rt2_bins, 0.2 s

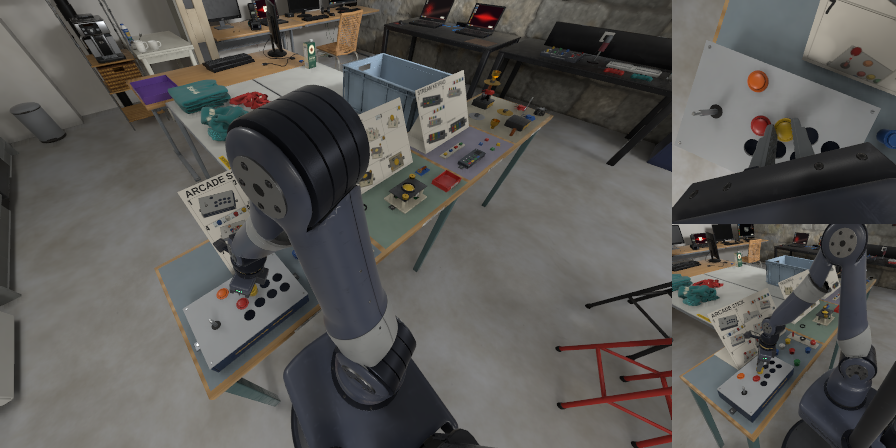R 385 171 91, 19 22 -96, 75 -66 0, 23. Camera 7 114 711, 55 -33 -77, -51 -86 0

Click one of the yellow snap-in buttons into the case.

0 129 128 124 128 128 128 220
